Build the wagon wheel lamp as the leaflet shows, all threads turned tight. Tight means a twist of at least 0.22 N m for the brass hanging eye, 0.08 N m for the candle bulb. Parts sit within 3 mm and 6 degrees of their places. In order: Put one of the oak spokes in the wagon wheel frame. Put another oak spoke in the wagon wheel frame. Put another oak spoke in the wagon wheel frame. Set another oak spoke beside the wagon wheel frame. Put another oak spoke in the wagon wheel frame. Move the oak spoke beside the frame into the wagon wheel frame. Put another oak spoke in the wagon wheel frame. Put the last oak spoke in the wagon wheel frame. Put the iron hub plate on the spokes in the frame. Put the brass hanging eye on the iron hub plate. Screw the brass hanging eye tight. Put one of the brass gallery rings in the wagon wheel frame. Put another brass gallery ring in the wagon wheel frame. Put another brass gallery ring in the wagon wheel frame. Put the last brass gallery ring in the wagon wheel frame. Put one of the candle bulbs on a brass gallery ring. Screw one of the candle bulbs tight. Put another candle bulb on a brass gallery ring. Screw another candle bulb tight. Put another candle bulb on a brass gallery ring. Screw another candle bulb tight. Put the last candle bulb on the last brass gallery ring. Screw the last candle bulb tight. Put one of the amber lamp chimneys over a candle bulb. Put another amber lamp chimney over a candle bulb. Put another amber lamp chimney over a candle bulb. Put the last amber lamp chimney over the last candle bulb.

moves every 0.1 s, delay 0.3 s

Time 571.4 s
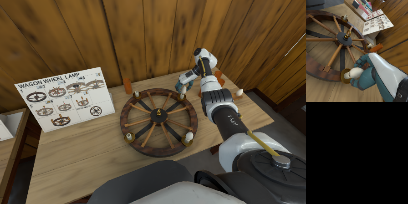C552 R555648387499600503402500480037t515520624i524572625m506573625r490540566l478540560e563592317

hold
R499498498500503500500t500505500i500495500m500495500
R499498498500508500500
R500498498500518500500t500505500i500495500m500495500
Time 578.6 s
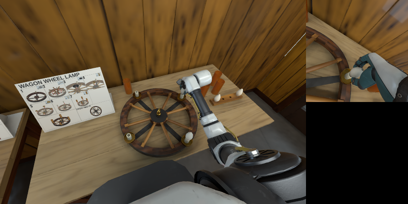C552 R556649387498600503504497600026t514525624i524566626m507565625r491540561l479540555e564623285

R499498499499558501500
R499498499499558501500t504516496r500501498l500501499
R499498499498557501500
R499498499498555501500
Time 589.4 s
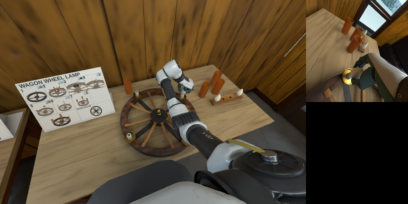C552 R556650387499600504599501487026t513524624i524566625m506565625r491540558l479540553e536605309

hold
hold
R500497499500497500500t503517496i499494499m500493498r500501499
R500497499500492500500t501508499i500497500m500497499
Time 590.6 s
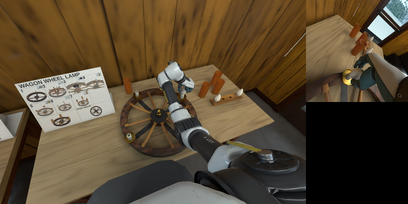C552 R556650387499600503592500540035t513520625i524570625m506570625r490541557l478542551e543619295

Ri500501500r499501505l501498506
R499499499500500500500t501501500i500501500r500501504l500499504
Rm501500500r500500504l500500503
R500498498t501506500i500495500m501495500r500499504l500500503
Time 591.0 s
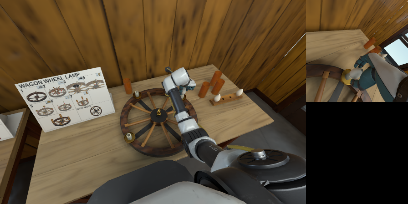C552 R556650387499600503573498569037t514520625i524572625m506573625r490540560l478540553e547622291

Ri500495500
Rt500506500m500495500r500500501
Rt500500499i500495500m500495500
Rm500495500
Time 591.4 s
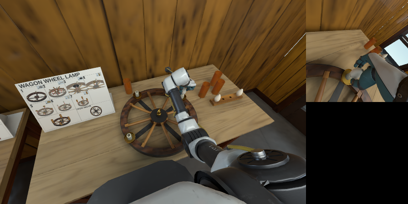C552 R556650387499600503573498569033t515522625i524570625m507571625r490540566l478540558e548623291

Rt500503499i499500500m500499499
Rt501511498i499499499m500498498r500500499l501500499
Rt501519496i499496498m499495497r500500497l501500497
Rt501522495i499492498m499492497
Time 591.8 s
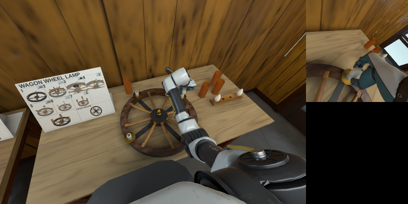C552 R556650387499600503573498569029t515522624i524566626m507566626r490540566l478539559e548622291

Rt501520495r500500497
Rr500500497l500500498
Rt501518495l500500498
R500498500500501500500r500500497l501501498
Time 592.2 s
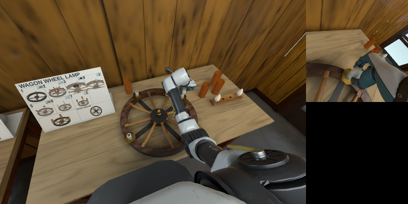C552 R556650387499600503573498569026t515525624i523566625m506566625r490540563l479539557e548623291

R500498500500504500500r500500497l501501498
R500498499500514500500
R501498499500529501500r500501497l500500498
R500498499500539501500
R500498499499543501500
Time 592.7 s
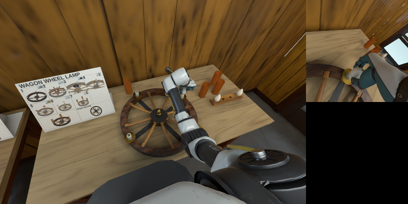C552 R556650387499600503575499566026t515525624i523566625m506566625r490540559l479540554e546622292

R500498499499544501500t502519495m500493498r499501499l500501499
R500498498500544501500
R500497498500536500500
R500497497500520500500t505519496r500502499l500501499
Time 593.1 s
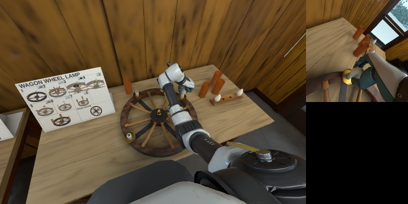C552 R556650387499600503598501519026t514525624i523566625m506566625r490541557l479540552e538613303

hold
Rt507519495m500492497
hold
Rt506514497i499494499m500494498
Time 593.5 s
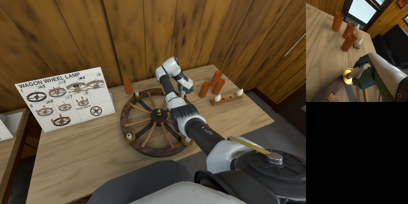C552 R556650387500600504598501481026t511525624i524565625m506566625r490542556l478542551e536605309

R500498498499498500500t501505499i500498499m500498499
R500498498499493500500t499499500i500501500m500501500
R500498499500479500500t499497500i500503500m500503500
R500498499501466499500t499496500i499505500m500505500
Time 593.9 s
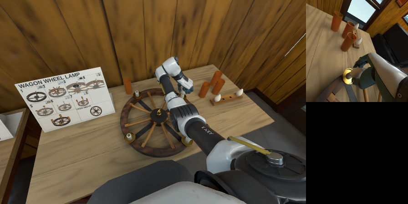C552 R556650386499600503598501481026t512525624i524566625m506566625r490543556l478542551e536606309

R500498499501459499500t501496500i499506500m500506500r500498504l500498503
R500498499501457499500t502498500m500504500r500499504l500499503
R499498500501456499500t503500500i500502500r500498507l501498506
R499498499501459498500l500499503
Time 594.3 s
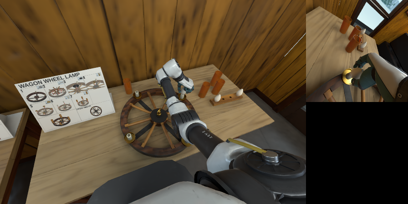C552 R557650387499600503599501514034t512521625i524570625m506570625r490543556l478542551e539615300

R499498499501474498500r500500504
R499498499500489499500r500500502l500500502
Rr500500502
hold
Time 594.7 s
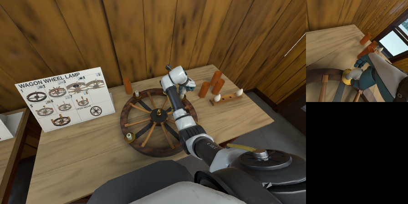C552 R556650387499600503576498565038t514520625i524573625m506573625r490540563l478540556e547622291

Rr500500502l500500501
Rl500500501
hold
R500498499
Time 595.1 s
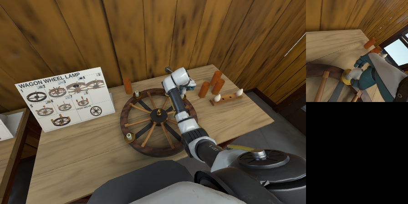C552 R556650387499600503573498568038t515520625i524573625m506573625r490541565l478540558e548622291

hold
Rl501499501
R500498499
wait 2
Rt500506500i500495500m500495500
hold
Rt500501500m500495500
Ri500495500m500495500
Rm500495500
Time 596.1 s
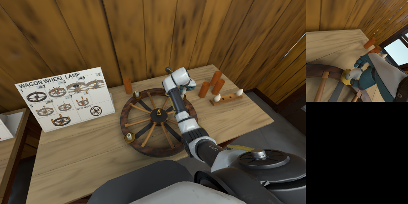C552 R557650387499600503573498568034t515521625i524570625m506571625r490541567l479539560e548622291

Ri500495500m500495500
Ri500500499m500495500
Rt501504500i500499500m500499500
Rt501512498i499496499m500497498r500500498l500500499
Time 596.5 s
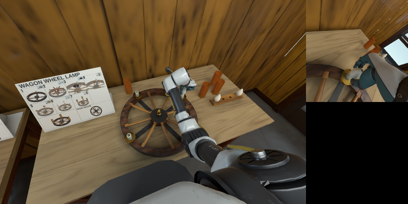C552 R557650387499600503573498568029t514520625i524565626m506564625r490541567l479539560e548622291

Rt502519496i499492498m500494497r500500497l500500497
Rt502523494i499490497m499491496l501500497
Ri499490497r500500497
Rt502522494i498489497m499490496r500500497l501501497
Rm500490496
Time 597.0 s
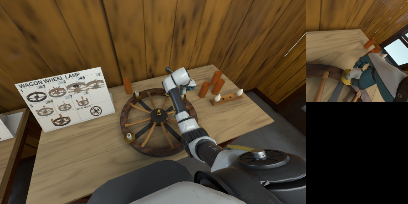C552 R557650387499600503573498568027t515523625i524565625m506564625r490541564l479539558e548622291

R499498499500501500500r500500497
R499498499500504500500r500500497l500500498
R500498499500514501500
R500498499500529501500r500501497l500500498
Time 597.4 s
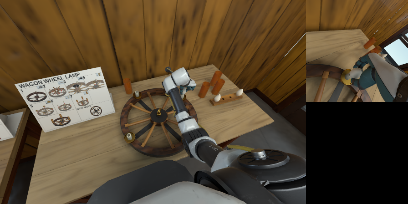C552 R557650387499600503573498568026t514523625i523564625m506563625r490540561l479540554e548622291

R500498498500539501500
R499498498500543501500
R499498498499544501500t509522494i499491497r499501499l500501499
R499497498499545501500
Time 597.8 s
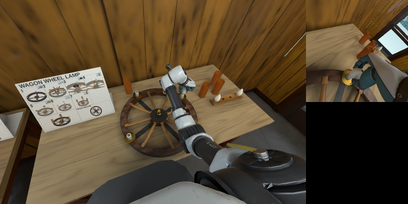C552 R557650387499600503589500546026t511523624i523563625m506564625r490541558l479540552e544620294

R499497498500536501500t515521495i498490497m499489496r499501499
R499496499500519501500
Rt517520495i497489496r500501499l500501499
hold
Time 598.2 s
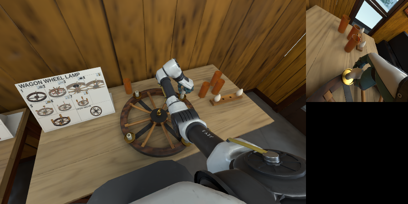C552 R557650386499600502599501489023t506525623i524563625m506563625r490542557l479541551e537609306

hold
R499498499500500500500t518520495i498488496m500492496
hold
hold
hold
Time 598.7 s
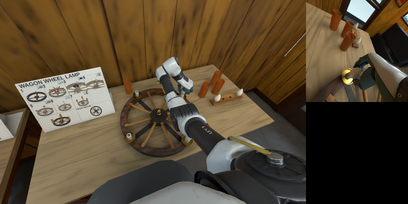C552 R557650386499600502598501480022t507526623i524564625m505561625r490543556l478542550e535605310

Rt513518495m500494497
R500497501t507508499i498495499m500497499
R500496503501501500500t500499500i500501500m500501500
R500495503t500497500i500503500m500503500
Rt501496500i500504500m500504500
R499497501501500501500t504489500i500513500m500514500r500498502l500499501
Rt506489500i499511500m500516500r500497504l501498505
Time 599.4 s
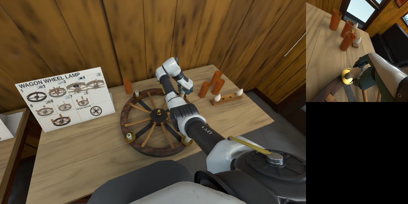C552 R557650386500600502598501479025t508524624i525565626m505562625r490543556l478542550e535605310

Rt506493501m501514500r500498506l500498504
R500498498t504500501m501504500l501499506
Rt502503500m501499500
Rr500500502l501500504
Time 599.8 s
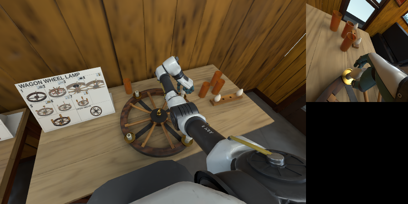C552 R556650387499600503598502479045t511515624i525576626m506575625r490541558l478541552e535604310

Rt500502500r500500502l500500502
R499496499r500500502
R499487499r500500502l500500501
R500474499r500500502
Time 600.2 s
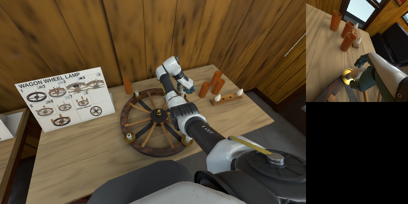C552 R557650387499600503598502479048t515515624i524578625m507578625r490540563l479539559e535605310

R506469495500494500500
R515470489500485500500
R524483482500476500500
R530496478500470499500
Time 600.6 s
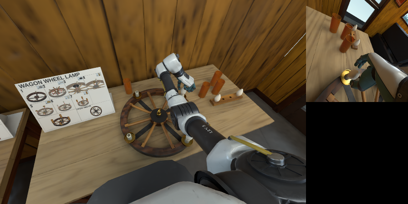C552 R557644387499600503598502480047t515516624i524578625m507578625r490540565l478539560e536604310

R532506478499466499500
R531507480499465499500
R529506483500465500500
R528506487500466500500
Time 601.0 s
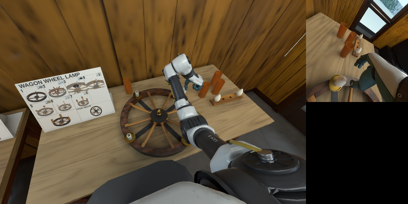C552 R569640379498600502598501520047t515516624i524578625m507578625r490540566l478539560e551618297

R529505491500466499500
R529505494500466499500
R529505497500466500500
R529505500500465500500
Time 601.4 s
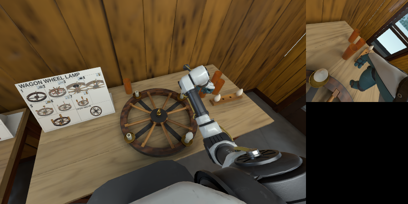C552 R580643374499600500577501563047t515516624i524578625m507578625r490540566l478539560e575621283

R530505504500466500500
R530504506500466500500
R530504509500467501500
R530504510501469501500
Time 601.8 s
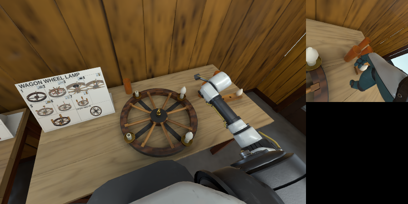C552 R592646374500600499539501592047t515516624i524578625m507578625r490540566l478539560e602606273

R530503512502472500500
R529503513501474500500
R527503513501476500500
R525503512501478500500
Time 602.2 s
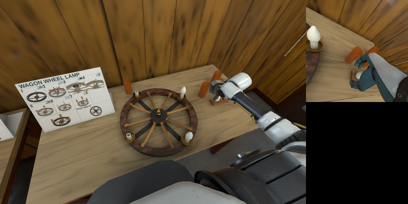C552 R604648378500600499496501600047t515516624i524578625m507578625r490540566l478539560e614590274

R522503511501481499500
R513501507500487499500
hold
hold
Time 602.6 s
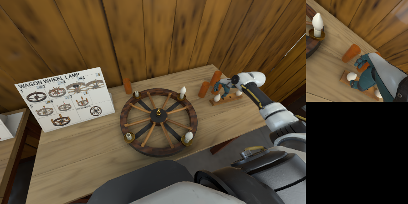C552 R614650382499600500469500595047t515516624i524578625m507578625r490540566l478539560e611591280

hold
hold
hold
hold
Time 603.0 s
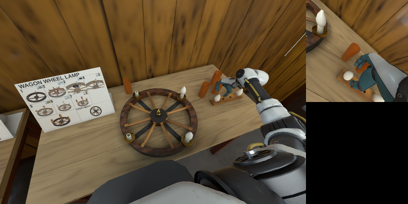C552 R616650384500600500462500592047t515516624i524578625m507578625r490540566l478539560e607592285

hold
R498498499
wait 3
R499509498
R499519498
R499526499
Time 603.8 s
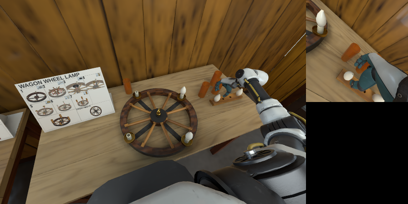C552 R616650384500600500462500592047t515516624i524578625m507578625r490540566l478539560e607592285

R499525500
R499522499
R499517498
R498508498
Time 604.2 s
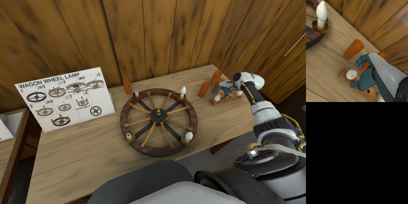C552 R616660384500600500462500592047t515516624i524578625m507578625r490540566l478539560e602597288

hold
hold
R499498498
hold
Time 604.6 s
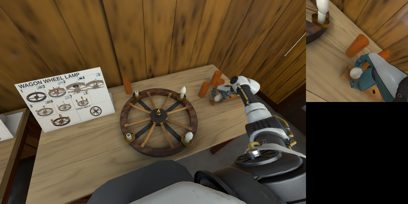C552 R616665384500600500462500592047t515516624i524578625m507578625r490540566l478539560e599598289

Rt500505500i500495500m500495500
hold
Rt500505500i500495500
Rt500504500i500495500m500496500
Rt500504500i500495500m500496500
Rt500504500i500495500m500496500
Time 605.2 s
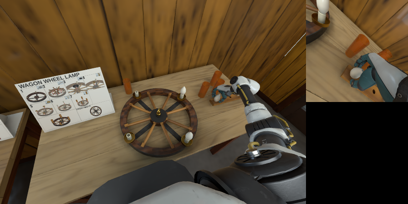C552 R616665384500600500462500592040t515519624i524574625m507575625r490540566l478539560e599599289

Rt500504500i500495500m500496500
Rt500500499i500499500m500496501
Rt500499500m500496501
Rm500495500
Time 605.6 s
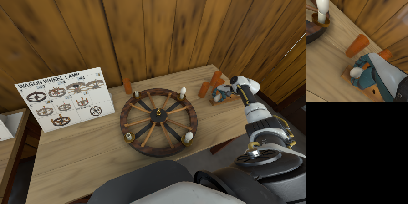C552 R616665384500600500462500592030t515524625i524569626m507570625r490540566l478539560e599599289

Rt501505499i499497499m500499499
Rt501511498i499495499m500498498r500500498l501500498
R499490499t500508499m500500499r500500497
R499475499t500507499m500498499l501500497
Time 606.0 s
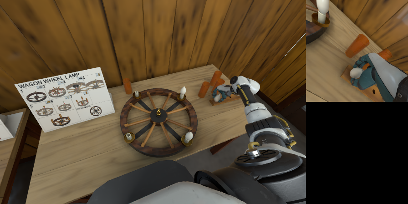C552 R616665384500600500462500592030t515522625i524568626m507566626r490540566l478539560e599599289

R491464495501496500500t500507499r500500497
R475461489500488500500t501508498i500495499m499497499r500500497l500500498
R459465482500480500500t501509498m499496499l500500498
R451468479500475501500t501510498i499494499r500500497l500500498
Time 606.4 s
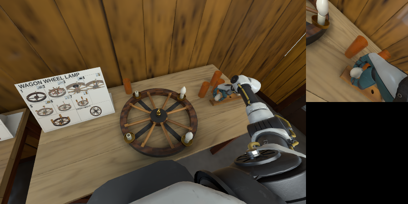C552 R616659384500600500461500592028t515524624i524567625m507567625r490540563l479539557e604596286

R449471478499472501500t501511498i499493498m500495498l500501498
R448472479499470500500r500501497l500501498
R447471480500469500500l500501498
R448471479500469501500m500496499r500501498l500501498
